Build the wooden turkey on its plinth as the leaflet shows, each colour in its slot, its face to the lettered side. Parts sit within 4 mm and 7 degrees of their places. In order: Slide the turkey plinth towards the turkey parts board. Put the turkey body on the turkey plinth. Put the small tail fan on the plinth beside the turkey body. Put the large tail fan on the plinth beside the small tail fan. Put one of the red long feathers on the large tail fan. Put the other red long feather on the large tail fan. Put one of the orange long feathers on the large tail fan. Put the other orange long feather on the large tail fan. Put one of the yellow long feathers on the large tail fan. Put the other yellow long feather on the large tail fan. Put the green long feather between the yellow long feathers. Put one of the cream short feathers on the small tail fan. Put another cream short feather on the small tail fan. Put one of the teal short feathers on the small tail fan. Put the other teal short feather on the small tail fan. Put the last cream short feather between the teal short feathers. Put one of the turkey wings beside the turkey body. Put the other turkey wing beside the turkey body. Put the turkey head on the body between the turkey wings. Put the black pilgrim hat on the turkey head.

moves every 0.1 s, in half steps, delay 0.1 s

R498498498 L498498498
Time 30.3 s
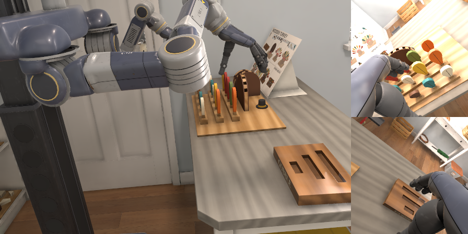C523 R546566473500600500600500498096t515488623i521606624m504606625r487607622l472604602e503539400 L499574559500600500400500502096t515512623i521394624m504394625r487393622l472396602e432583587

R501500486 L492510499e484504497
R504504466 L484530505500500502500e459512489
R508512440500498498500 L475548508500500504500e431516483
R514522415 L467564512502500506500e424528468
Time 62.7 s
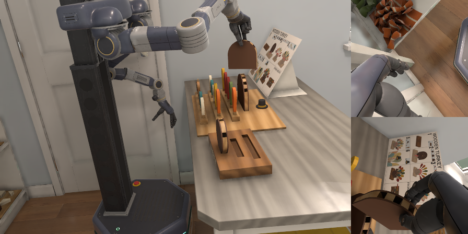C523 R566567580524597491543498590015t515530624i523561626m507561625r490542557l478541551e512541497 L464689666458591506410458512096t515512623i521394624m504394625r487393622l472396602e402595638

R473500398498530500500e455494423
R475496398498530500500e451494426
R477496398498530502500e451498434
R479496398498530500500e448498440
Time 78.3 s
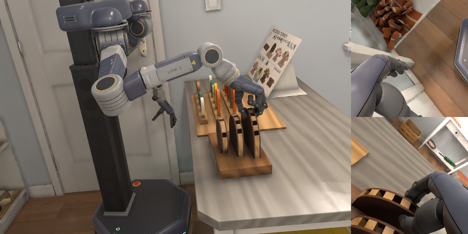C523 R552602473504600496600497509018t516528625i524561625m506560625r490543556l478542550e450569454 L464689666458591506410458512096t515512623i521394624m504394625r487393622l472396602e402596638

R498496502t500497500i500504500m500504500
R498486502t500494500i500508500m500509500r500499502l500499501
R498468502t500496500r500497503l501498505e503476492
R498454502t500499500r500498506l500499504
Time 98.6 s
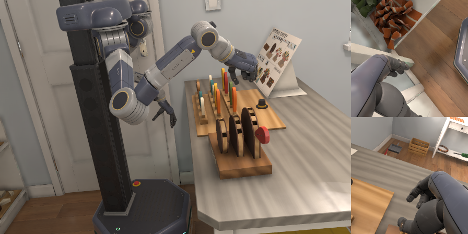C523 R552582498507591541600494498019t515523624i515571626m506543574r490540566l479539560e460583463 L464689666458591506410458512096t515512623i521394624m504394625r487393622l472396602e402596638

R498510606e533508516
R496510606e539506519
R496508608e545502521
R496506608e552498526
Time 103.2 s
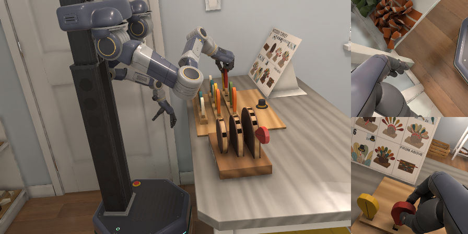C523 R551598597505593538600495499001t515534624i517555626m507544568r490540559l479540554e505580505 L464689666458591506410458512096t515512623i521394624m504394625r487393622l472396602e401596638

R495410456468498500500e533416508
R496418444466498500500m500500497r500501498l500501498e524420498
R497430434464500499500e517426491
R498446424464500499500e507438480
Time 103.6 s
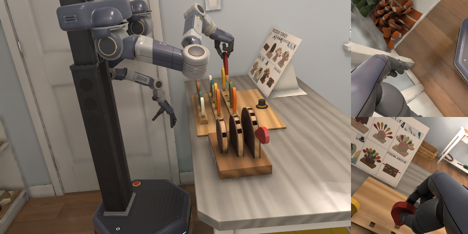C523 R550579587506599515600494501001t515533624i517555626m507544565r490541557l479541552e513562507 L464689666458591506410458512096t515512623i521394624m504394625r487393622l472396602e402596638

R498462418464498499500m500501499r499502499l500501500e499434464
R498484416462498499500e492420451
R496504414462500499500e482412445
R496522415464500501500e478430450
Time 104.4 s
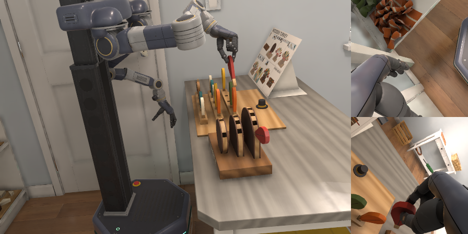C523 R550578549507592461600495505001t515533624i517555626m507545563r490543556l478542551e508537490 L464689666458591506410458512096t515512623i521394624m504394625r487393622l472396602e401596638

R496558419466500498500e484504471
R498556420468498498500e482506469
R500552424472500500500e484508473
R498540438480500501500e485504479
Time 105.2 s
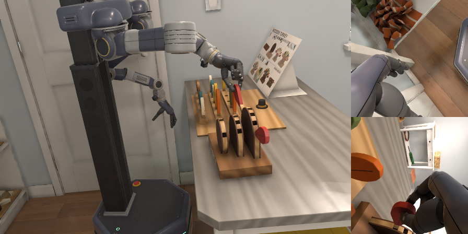C523 R549596520508572431600497508001t515533624i517555626m507545563r490543556l478542551e502539480 L464689666458591506410458512096t515512623i521394624m504394625r487393622l472396602e401596638

hold
Rt503514495
hold
hold
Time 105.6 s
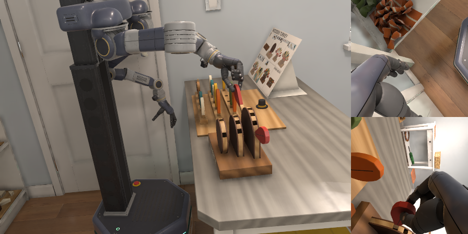C523 R549596520507572431600497508001t516534624i517555626m507545563r490543556l478542551e502539480 L464689666458591506410458512096t515512623i521394624m504394625r487393622l472396602e401596638

R498498502
hold
hold
hold
R498500498498500498500
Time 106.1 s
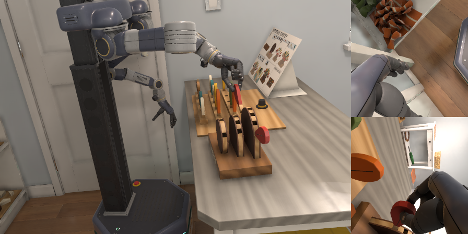C523 R549596520507572431600497508001t516534624i517555626m507545563r490543556l478542551e502539480 L464689666458591506410458512096t515512623i521394624m504394625r487393622l472396602e401596638

R498502494496498494500
R501502492499498492500
R501502490498500494500
R499504488
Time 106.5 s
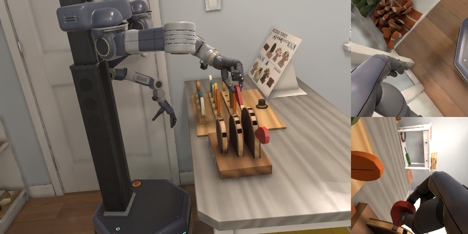C523 R550597519511571430599493509001t516534624i517555626m507545563r490543556l478542551e502539479 L464689666458591506410458512096t515512623i521394624m504394625r487393622l472396602e401596638

R497504488
R499502490
R499502490
R499504490
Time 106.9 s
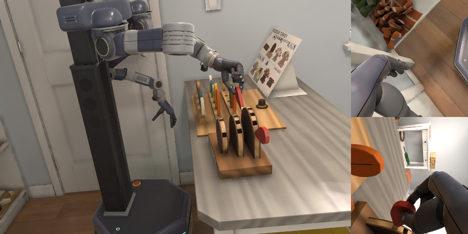C523 R550598517511570430599493508001t516534624i517555626m507545563r490543556l478542551e500540478 L464689666458591506410458512096t515512623i521394624m504394625r487393622l472396602e401596638

R499504490
R499504490
R499504490
R499502490
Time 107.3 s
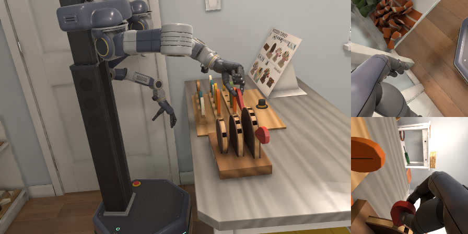C523 R550599514511570430599493508001t516534624i517555626m507545563r490543556l478542551e499540476 L464689666458591506410458512096t515512623i521394624m504394625r487393622l472396602e401596638

R499502490
R499502490
R499504490
R499502492
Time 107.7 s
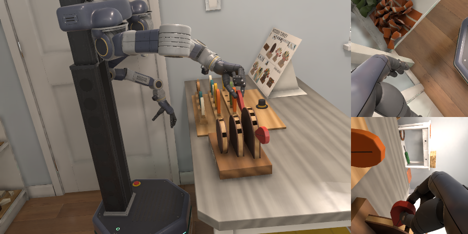C523 R550600512511570430599493508001t516534624i517555626m507545563r490543556l478542551e498540474 L464689666458591506410458512096t515512623i521394624m504394625r487393622l472396602e401596638

hold
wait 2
R498502496t501507498i501492497
Rt499500500i500499500
Rt500499500i500502500
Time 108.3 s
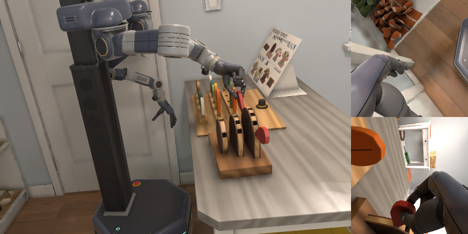C523 R550600512511570430599492509002t516533624i517555626m507545563r490543556l478542551e497540474 L464689666458591506410458512096t515512623i521394624m504394625r487393622l472396602e401596638

R498498498t500498500i500503500
R498496504t500497500i500504500
R497494512t500492500i499511500m500500502r500499502l500499501e508490507
R494486530t500491500i499512499m500497504r501497503l501498505
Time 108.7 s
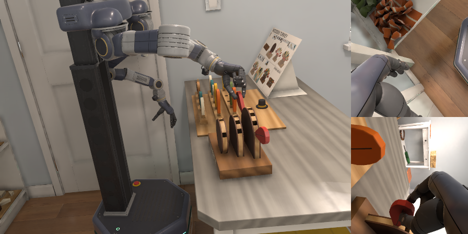C523 R550600511511570429599493508006t516531624i517558626m507545563r490543556l478542551e497540474 L464689666458591506410458512096t515512623i521394624m504394625r487393622l472396602e401596638

R495478548502500500500t499495500m500500505r500498506l500499503
R496474560512502503500i499504500m500500506r500499504l501498503
R498472562522502504500m500500506l501498503
R500478560528502504500m500500505r500500502e513504519
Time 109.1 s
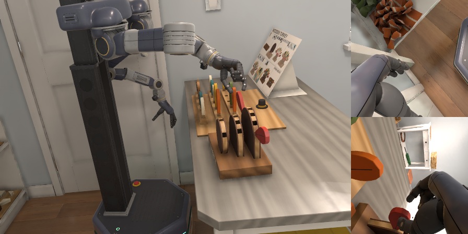C523 R550596521510573432599493507019t515523624i515570625m507544568r490540561l478540555e502540479 L464689666458591506410458512096t515512623i521394624m504394625r487393622l472396602e402595638

R502484558530504504500r500500502l500500502
R504494558530504504500m499500502r500500502l500500502
R502506558528502502500r500500502
R501514544520502501500m500500501r500500502l500500501
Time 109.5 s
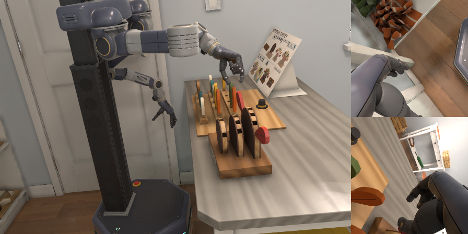C523 R550593535506586449600495504019t515523624i515571626m506544573r490540564l479539558e505543483 L464689666458591506410458512096t515512623i521394624m504394625r487393622l472396602e402596638

R500516528514502501500
R499510512r500500501
R498502504
hold
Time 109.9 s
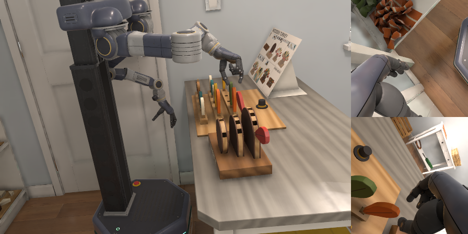C523 R551596542505591459600496502019t515523624i515571626m506543574r490540566l478538559e506547485 L464689666458591506410458512096t515512623i521394624m504394625r487393622l472396602e402596638

hold
R498516500500496500500t500503500i500495500e498504498
R498532502500492500500t500504500i500494500e496512496
R498540500i500494500e496514494
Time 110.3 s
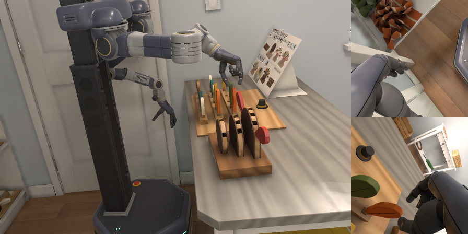C523 R551599543506591459600496504016t515525624i515568626m507543574r490540566l478538559e506547485 L464689666458591506410458512096t515512623i521394624m504394625r487393622l472396602e401596638

R498538500t500504500i500494499
R498528500i501494500
R498514500t500503500i501495500
Rt500503500i501495500
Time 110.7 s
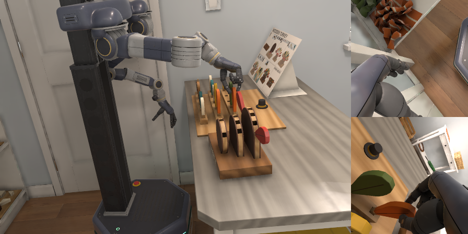C523 R551606543506591459600496505008t515529624i516561626m507544574r490540566l478538559e506551485 L464689666458591506410458512096t515512623i521394624m504394625r487393622l472396602e401596638

Rt499504500i500495500
Rt500504500i500495500
R498500500t500504500i500495500
Rt501504499i501495498m500500499
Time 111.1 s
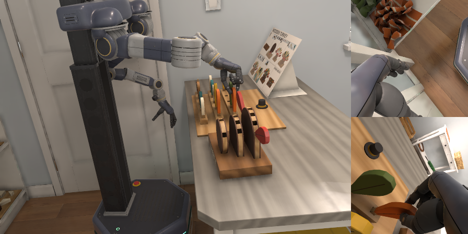C523 R551606543506591459600495505003t515532624i516556626m506544574r490540566l478538559e506551485 L464689666458591506410458512096t515512623i521394624m504394625r487393622l472396602e401596638

Rt501509497i502490496m500500497r500500497l501501498
R498496500t502514495i503486494l501501497
R498488500m500500497r500500497
R498474500t502514496i502486495m500500497r500500497l501500498
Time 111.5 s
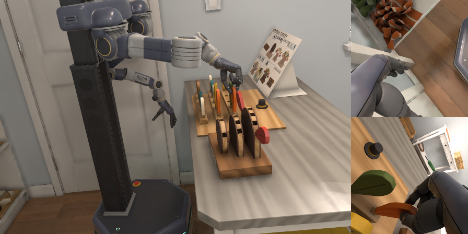C523 R551606543506591459600496505001t515533624i517555626m507544572r490540563l479539557e506551485 L464689666458591506410458512096t515512623i521394624m504394625r487393622l472396602e401596638

R498460496m500500497r500500497l501501498
R499438488506500500500m500500497r500500497l500500498
R500422476510500501500i502486494m500500497r500500497l500500498e479464464
R499416458512500499500e464462449 Le502500500
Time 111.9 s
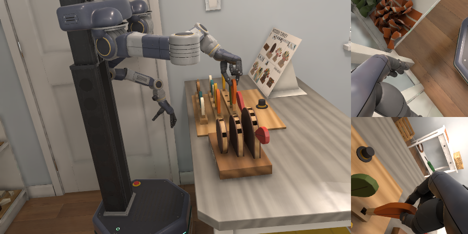C523 R551595541506592462600496505001t515533624i517555626m507544568r490540560l479540554e505548483 L464689666458591506410458512096t515512623i521394624m504394625r487393622l472396602e401596638

R500414444514500499500m500500497r500501498l500501498e450468440
R501416434516500501500
R501420428518500501500
R502428422518500501500m500501498r500501499l500501499
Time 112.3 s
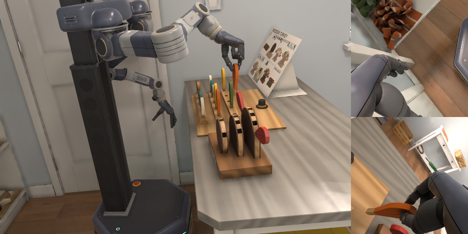C523 R551577529506596473600495505001t515533624i517555625m507544565r490541558l479541552e494541471 L464689666458591506410458512096t515512623i521394624m504394625r487393622l472396602e401596638

R500434416518500501500
R500442412518500499500e429512453
R501452406520500499500r499501499e431514461 Le502498500
R501466400520500501500e432524465
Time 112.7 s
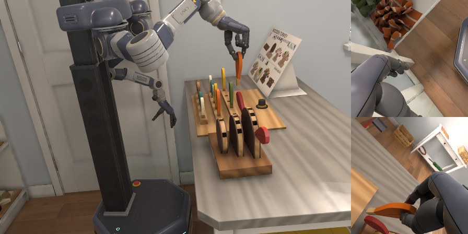C523 R552563511506599487600494504001t515533624i517555625m507545563r490542557l478541551e479542459 L464689666458591506410458512096t515512623i521394624m504394625r487393622l472396602e401596638

R501476398520500501500e440532474
R502486396520500499500e449532482
R502494394518500499500
R502498394518500501500
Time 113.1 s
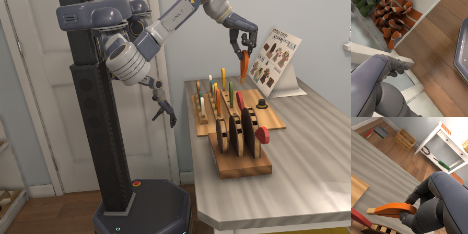C523 R552559488506600503600494504001t515533624i517555625m507545563r490542556l478542551e466548454 L464689666458591506410458512096t515512623i521394624m504394625r487393622l472396602e402596638

R502500394518500501500
R502506396518500499500e484514497
R502512396518500499500
R501516398518500499500
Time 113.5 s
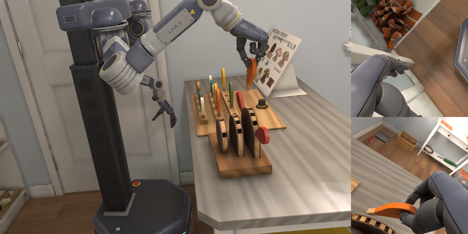C523 R553560465505598517600494503001t515533624i517555625m507545563r490542556l478542551e460554452 L464689666458591506410458512096t515512623i521394624m504394625r487393622l472396602e402596638

R501524400516500501500t503515496r500501499
R501536404516500501500
R500546412514500501500e520496505
R499556432512500501500e520500505
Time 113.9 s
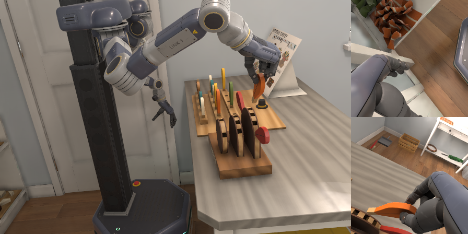C523 R553567443504595531600495503001t516533624i517555625m507545563r490543556l478542551e463555453 L464689666458591506410458512096t515512623i521394624m504394625r487393622l472396602e402596638

R497560456510500499500e512510505
R497550488506500498500e502524504
R497534510e494526502
R497514514
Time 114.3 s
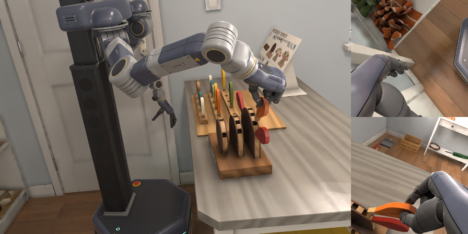C523 R553579436504593537600494503001t516534624i517555626m507545563r490543556l478542551e466557455 L464689665458591506410458512096t515512623i521394624m504394625r487393622l472396602e402596638

R497502508
hold
hold
hold
R498496502502500500500
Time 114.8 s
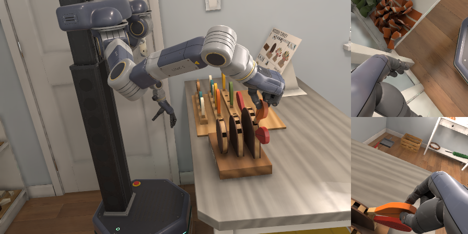C523 R553580437504593537600494503001t516534624i517555626m507545563r490543556l478542551e464560455 L464689666458591506410458512096t515512623i521394624m504394625r487393622l472396602e402596638

R500498504500502502500
R500500506498504506500
R500500506497504508500
R500500506497504508500
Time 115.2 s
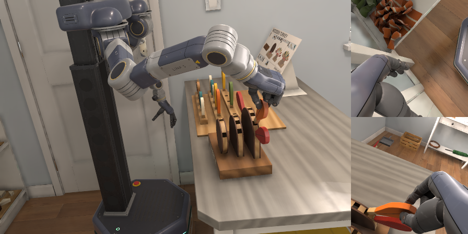C523 R553581437503593536600496501001t516534624i517555626m507545563r490543556l478542551e465559455 L464689666458591506410458512096t515512623i521394624m504394625r487393622l472396602e402596638

R500502506498504506500
R499504508
R497504510
R497506510
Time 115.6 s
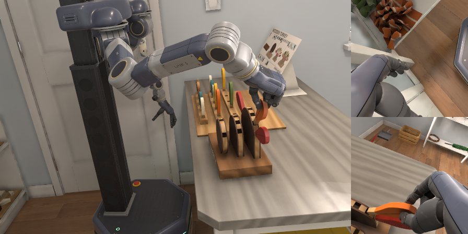C523 R554582438500594535600501499001t516534624i517555626m507545563r490543556l478542551e465559455 L464689666458591506410458512096t515512623i521394624m504394625r487393622l472396602e402596638

R497506510
R497506510
R497504508
R497504510
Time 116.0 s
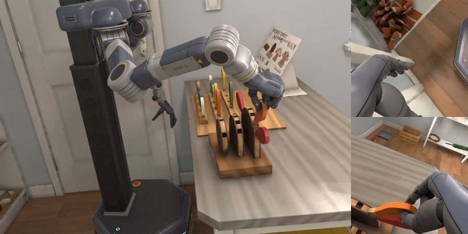C523 R553583440500594535600501499001t516534624i517555626m507545563r490543556l478542551e464561455 L464689666458591506410458512096t515512623i521394624m504394625r487393622l472396602e402596638

R497506510
R497506510
R497504510
R497504508
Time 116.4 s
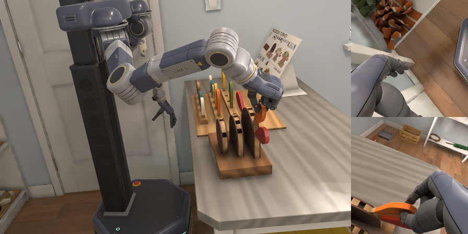C523 R553585442500594535600501499001t516534624i517555626m507545563r490543556l478542551e463563455 L464689666458591506410458512096t515512623i521394624m504394625r487393622l472396602e402596638

R497506508t503515495i501486495
R497506510
R497504510
hold
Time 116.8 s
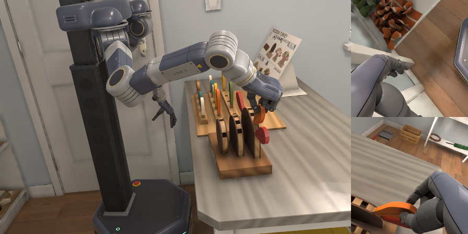C523 R553587443500594535600500499001t516534624i516556626m507545563r490543556l478542551e462565455 L464689666458591506410458512096t515512623i521394624m504394625r487393622l472396602e402596638

hold
hold
R500502504500500502500t502507498i501493498
R500502506t500499500i500499500
Rt500498500i500501500
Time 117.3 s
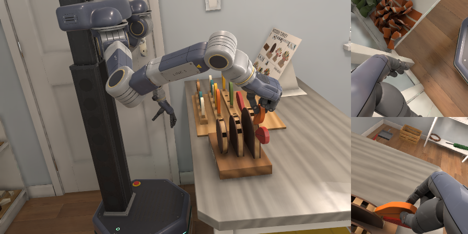C523 R553587443500594535600501498001t515534624i516556626m507545563r490543556l478542551e462565455 L464689666458591506410458512096t515512623i521394624m504394625r487393622l472396602e402596638

R498500502t500497500i500502500
R498494498t500497500i499504500
R498488494t500493500i499510499m500500502r500499502l500499502
R499474480t500491500i499512499m500497504r500497503l500499504
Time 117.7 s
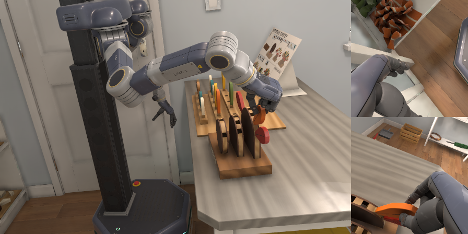C523 R553587443499594535600501499006t515531624i516558626m507545563r490543556l478542551e462565455 L464689666458591506410458512096t515512623i521394624m504394625r487393622l472396602e402596638

R498460470t500495500m500499507r500498506l500499503
R491446481t500498500m500500504r500499503l501499505
R486440503m500500503r500500502e492472493
R479446537498500498500m500500502r500500502l501499504e475492490
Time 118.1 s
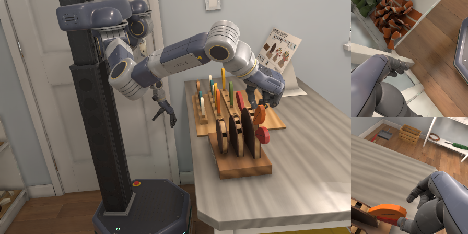C523 R553579438499594535600501499018t515523624i515570625m507543569r490540561l478540555e465559455 L464689666458591506410458512096t515512623i521394624m504394625r487393622l472396602e402596638

R477460571l500500502e463510491
R477480593m500500502r500500502
R479498603498500500500m500500502r500500502
R480512607498500498500m500500502r500500502l501500501
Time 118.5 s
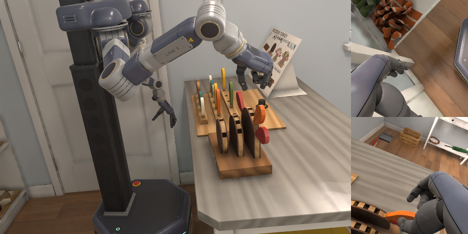C523 R549571451500594534600500498018t515523624i515571625m507543571r490540563l478539559e458560453 L464689666458591506410458512096t515512623i521394624m504394625r487393622l472396602e402596638

R480516607498500498500m499500502r500500502e474534504
R480520605
R480522605m500501502
R482522605498498498500m500501501
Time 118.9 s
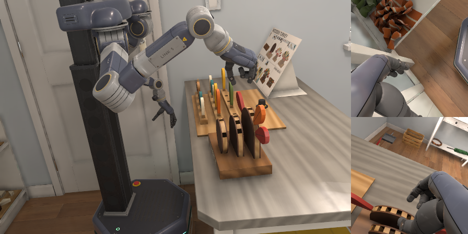C523 R545574474502595532600499498018t515523624i515571625m506543573r490540566l479539560e452568454 L464689666458591506410458512096t515512623i521394624m504394625r487393622l472396602e402596638

R482524605e499522508
R483526603498500498500e503518508
R483526603498500498500e515516511
R483526603e523514512
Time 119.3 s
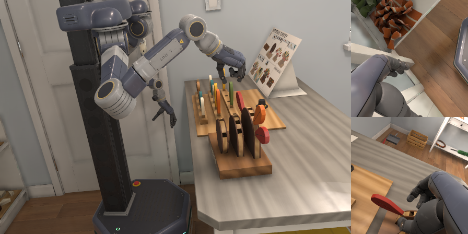C523 R541580497503595531600498498019t515523624i515571625m506543574r490540566l479539560e452574456 L464689666458591506410458512096t515512623i521394624m504394625r487393622l472396602e401596638

R483528603498500498500e529512512
R485530603e537512515
R483532601498500500500
R483536597498500500500
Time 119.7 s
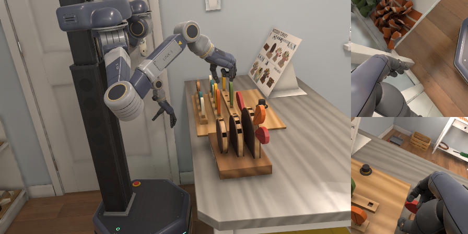C523 R538587520504596529600496498019t515523624i515571625m506543574r490540566l479539560e459577459 L464689666458591506410458512096t515512623i521394624m504394625r487393622l472396602e402596638

R484538589498500498500
R487534567
R491528541e517512513
R495516520
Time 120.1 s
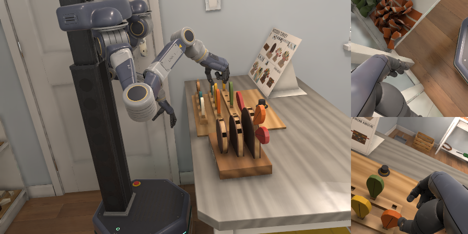C523 R535595539505596528600496498019t515523624i515571625m506543574r490540566l479539560e468581464 L464689666458591506410458512096t515512623i521394624m504394625r487393622l472396602e402596638

hold
hold
hold
hold
R498514496498498498500t500504500i500496500
